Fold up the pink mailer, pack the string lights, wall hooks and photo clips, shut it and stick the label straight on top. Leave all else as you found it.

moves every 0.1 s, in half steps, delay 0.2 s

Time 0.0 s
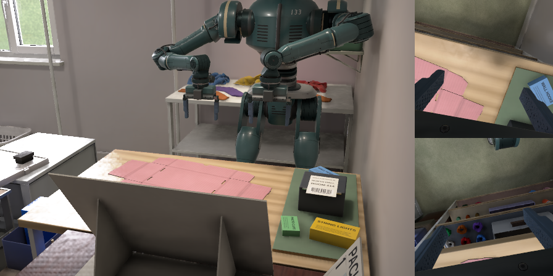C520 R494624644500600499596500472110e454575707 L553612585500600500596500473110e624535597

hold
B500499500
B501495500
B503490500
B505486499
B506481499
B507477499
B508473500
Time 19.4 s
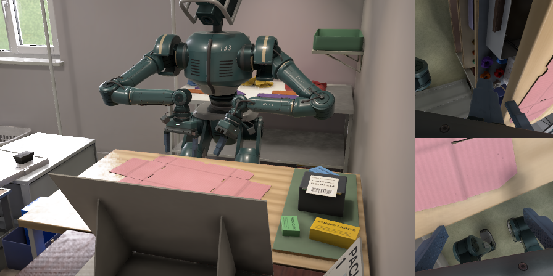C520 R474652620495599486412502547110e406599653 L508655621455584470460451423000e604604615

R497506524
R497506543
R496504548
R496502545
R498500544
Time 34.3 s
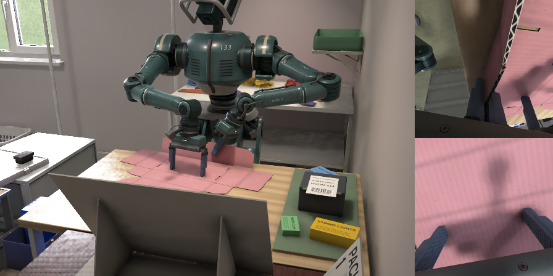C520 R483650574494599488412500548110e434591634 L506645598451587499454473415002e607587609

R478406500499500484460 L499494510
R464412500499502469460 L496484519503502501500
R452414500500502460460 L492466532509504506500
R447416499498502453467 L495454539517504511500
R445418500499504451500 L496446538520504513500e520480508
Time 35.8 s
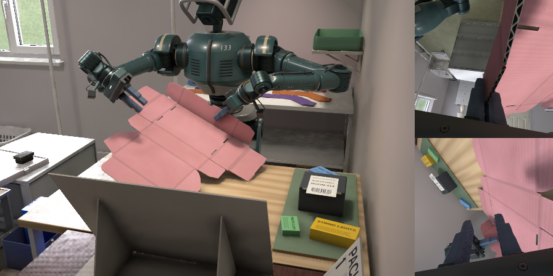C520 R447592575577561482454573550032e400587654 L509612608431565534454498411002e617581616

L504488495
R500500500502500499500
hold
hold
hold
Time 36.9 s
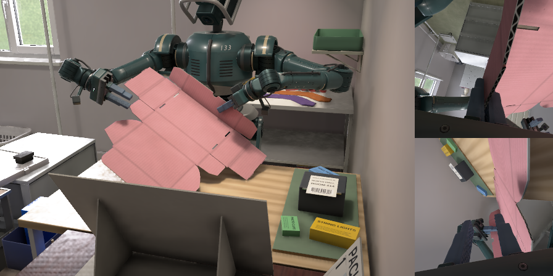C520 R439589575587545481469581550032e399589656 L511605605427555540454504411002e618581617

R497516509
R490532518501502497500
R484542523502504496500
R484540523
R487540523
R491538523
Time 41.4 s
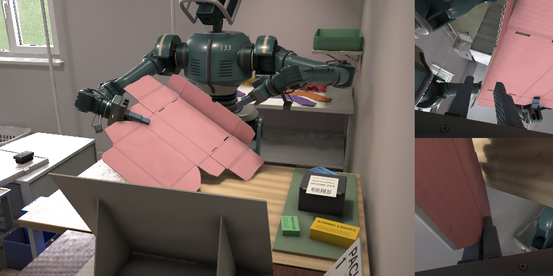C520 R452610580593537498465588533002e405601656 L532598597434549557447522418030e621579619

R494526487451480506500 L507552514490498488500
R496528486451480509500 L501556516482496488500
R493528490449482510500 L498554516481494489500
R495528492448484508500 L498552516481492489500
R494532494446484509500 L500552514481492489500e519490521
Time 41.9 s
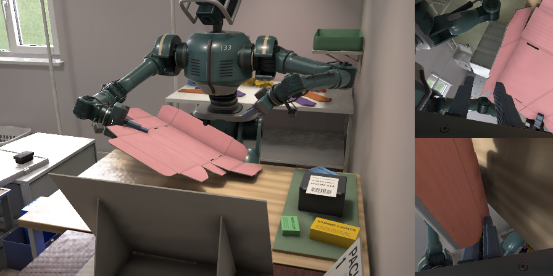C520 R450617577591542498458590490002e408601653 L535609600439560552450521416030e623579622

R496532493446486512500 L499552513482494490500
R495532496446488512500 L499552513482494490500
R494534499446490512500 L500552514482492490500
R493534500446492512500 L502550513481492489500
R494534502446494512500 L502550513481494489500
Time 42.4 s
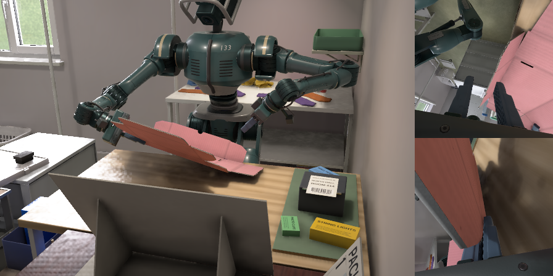C520 R449624577589544492459572444002e408605655 L534623604442573537457511411030e627579626

R492536503444494513500 L499552513481494489500
R493536504444496513500 L499540510486494493500
R493532507447496513500
R494532509447496513500 L501504502
R495532511447496513500
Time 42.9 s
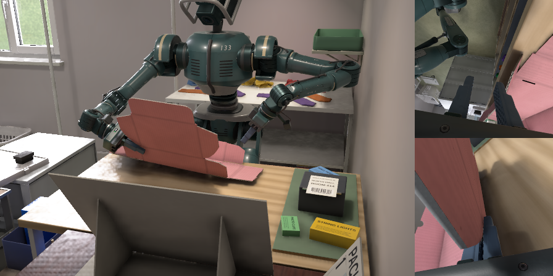C520 R448633578587543475461529413002e405615667 L534635607447582522462500407030e629579630

R497526509457498511500
R496512505
hold
hold
hold
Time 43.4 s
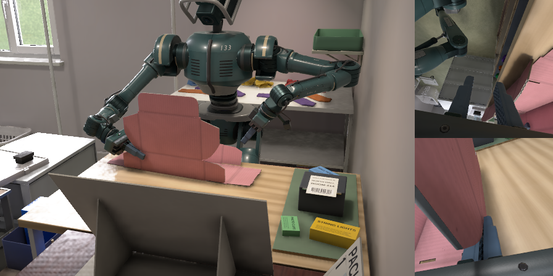C520 R447638580584541465461501408002e404620675 L535635607447582522462500407030e629579630

L488534496500502500540
L477562487500504500540
L475548469496504501540
L478512452492500503533
L472492447487500506500
L463488450483500507500
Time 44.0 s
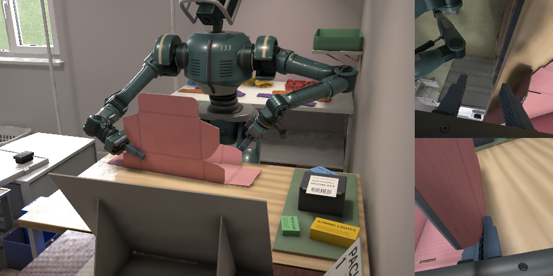C520 R447638580584541465461501408002e404620674 L531644604447582522460499408052e625584625

L451490465483500507500e475506473
R503502501498498501500 L444492480483500507500e471504471
L440498496482500509500
L441500508482500509500
L446506523484500508500
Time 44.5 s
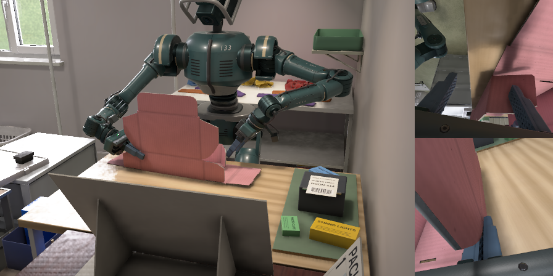C520 R446638580584540464461501408002e404620675 L520642594443581511461485409076e619586619

L453510531486500507500
L474506522491500504500
L491502508
hold
hold
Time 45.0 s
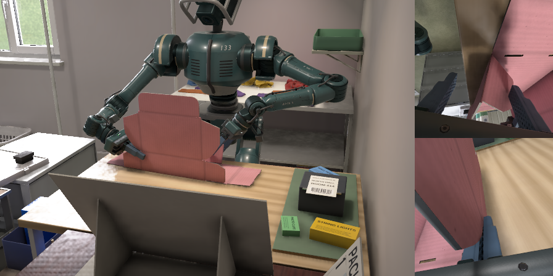C520 R447638580584541465462500408002e404620674 L508643598438578500462471412076e614589615

hold
hold
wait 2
L497500502500500500460
L492500503500500500460
L489498502500500500460
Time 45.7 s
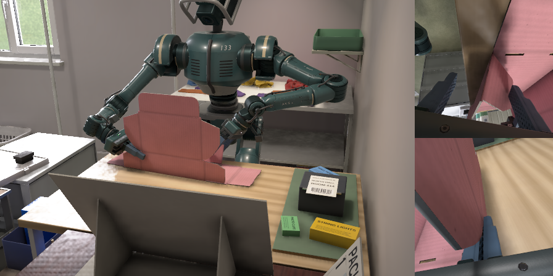C520 R447638580584541465461501408002e404620674 L508643598438578500462470412076e614589615

L489498502500500500460
L489498502500500500460
L488498503500500500460
hold
hold
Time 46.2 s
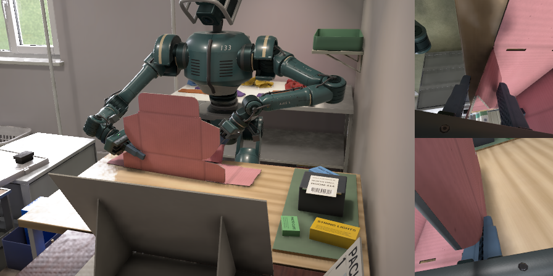C520 R447638580584541465461501408002e404620674 L505643599438578500462470412034e612590614

hold
hold
L502502503502502499497
hold
hold
L502502503502502499504
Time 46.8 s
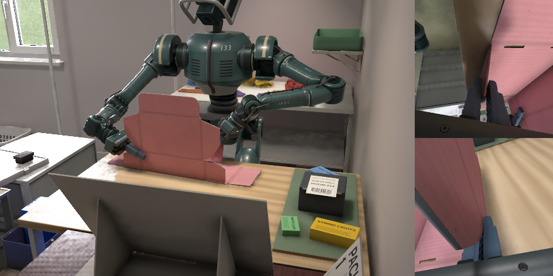C520 R447638580584541465462501408002e404620674 L504642599437578499463470412009e612590614

hold
L504496502
L514480503
L526464502
L533454500
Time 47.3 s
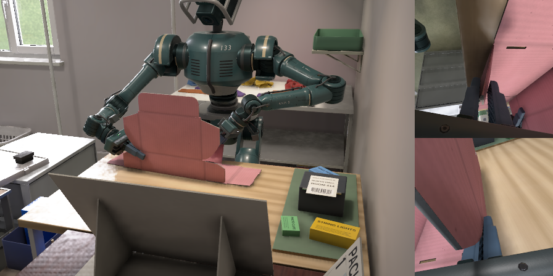C520 R447638580584541465461501408002e404620674 L505642599438578500463471412013e612590614

L536456489503500498500
L533472459512500492500
L529488424517500489500
L526496404523500487500e467492469
L525496400524500489500e456494462
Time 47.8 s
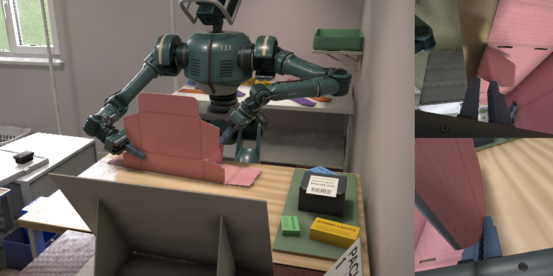C520 R447638580584541465461500408002e404620674 L514632594440580504462476411012e617584617

L525498395523500487500e445494457
L520504396518498488500
L513514396512498490500
L503524395506498494500
L492530405501500494500
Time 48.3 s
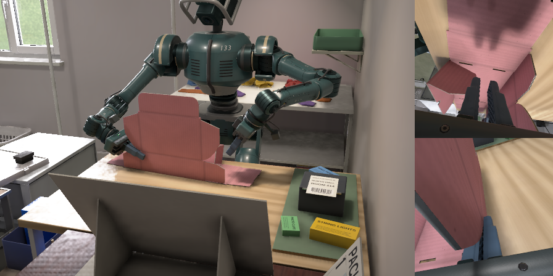C520 R447638580584541465461500408002e404620674 L519632567449584520461498408012e605583607

L483532420
L461530451
L449528484496498498500
L465520516489498502500e509506503
L485514543486498507500
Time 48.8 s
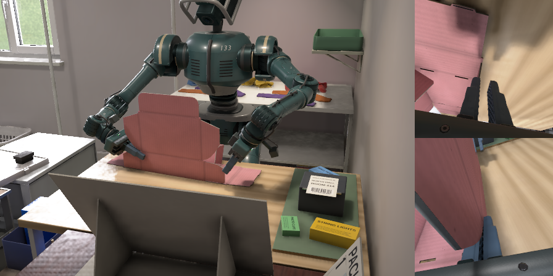C520 R447638580584541465461501408002e404620674 L514639548451584522460501408012e583586599

L491514563483500514500
L490518571482502517500
L473518572485504524500
L458520571488506532500
L441524567489508538500
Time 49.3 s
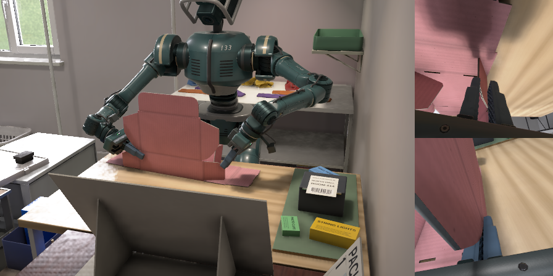C520 R446638580584542465461500408002e404620675 L514638558443582509462484409013e597587604

L430528558489508538500
L429532534484504530500e496538512
R505500497 L435530514478502521500e485530503
L437508491467502519500e479524497
L444504477462500515500
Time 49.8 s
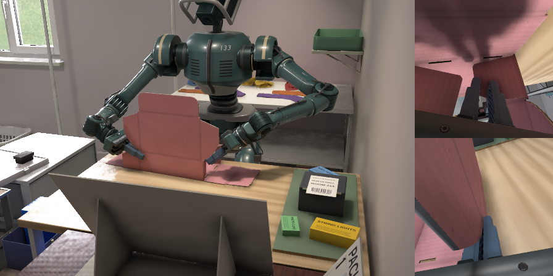C520 R446638580584541465461500408002e404620675 L500642572423563506464463415012e605596611

L465502480473498510500
L489496495492500503500
L525478512514500493500
L550458525531498485500
L564442518532496479500
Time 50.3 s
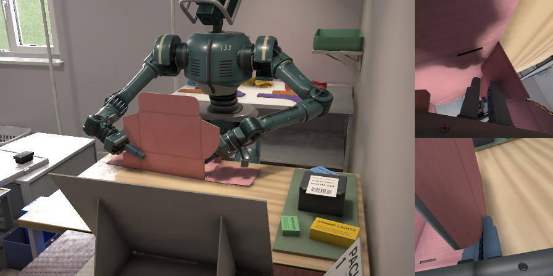C520 R446638580584541465462500408002e404620674 L491642569417556495467445423012e600600610

L570440502524494475500
L584462486516492470500
L592486480514492470500e526458507
L562500485508496480500e519472507
L524502496
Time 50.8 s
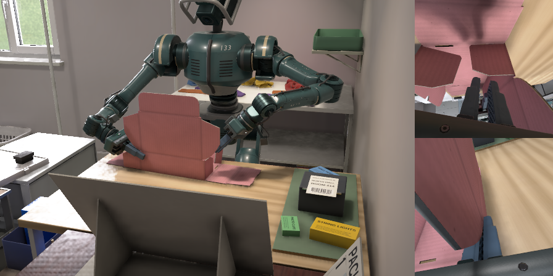C520 R447638580584541465462500408002e404620674 L510630570431573504463470412012e608589611

L503502501
hold
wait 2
L497500499
hold
hold
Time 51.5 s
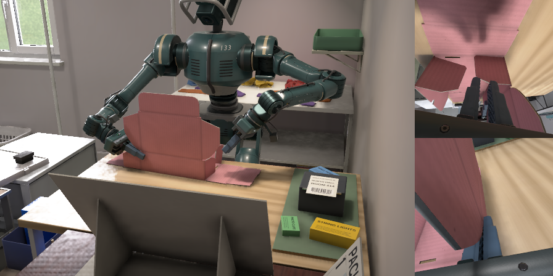C520 R447638580584541465462500408002e404620674 L515630569436576506462474411012e610585611

L500498500
hold
hold
L514502510507472500527
L527504523515446497500
L536504529519436497500
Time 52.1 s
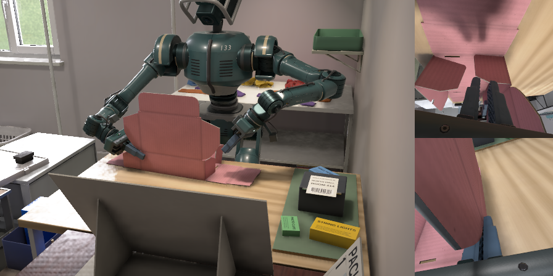C520 R447638580584541465462500408002e404620674 L515630569436576505464475410012e612585612

L535504527518436498500
L535506527519436497500
L536504529519436497500
L538504528519434497500
L538506528519434497500
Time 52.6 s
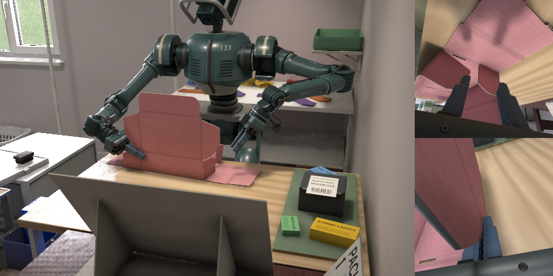C520 R447638580584541465462500408002e404620674 L523631575441579483513489401039e622581620

L539510530516432499500
L540516529513432501500
R498498501497500495500 L541528526502434503500
R494494502495500489500 L539538520492438505500
R494492502494500487500 L532546512482446509500
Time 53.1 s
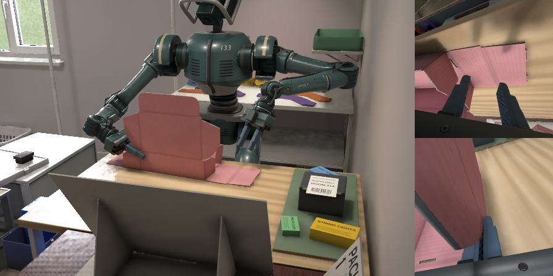C520 R447638580584541465462500408002e404620674 L534633583458583464567501425039e627580627

R494492502494500487500 L526548502476454511500e498528504
R495492503493500486500 L508548487473472513500
R494494502494500487500 L490540471469490515500
R497496502495500492500 L479526454468498514500
L477508446470500513500
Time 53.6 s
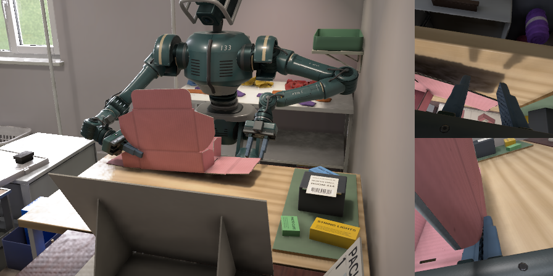C520 R445636581588530464462501408002e405622675 L541645585473572436592500461039e628586630

L482500462481500508500
L495498484
hold
hold
hold
